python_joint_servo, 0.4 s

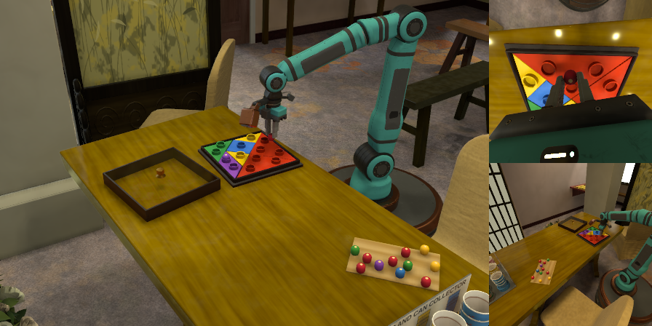R joints 22 -10 122 1 68 -28, 497 -173 84, 1 1 -100, -10 99 1, 25. Base. Camera 1700 1205 1041, -53 -68 -51, -79 61 0
arm.servo_j([0.384, -0.174, 2.131, 0.012, 1.181, -0.491])
arm.gripper.move(0.025)
base.move(0.000, 0.000, 0.000)

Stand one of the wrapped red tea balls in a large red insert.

arm.servo_j([0.485, -0.144, 2.124, 0.001, 1.157, -0.588])
arm.gripper.move(0.023)
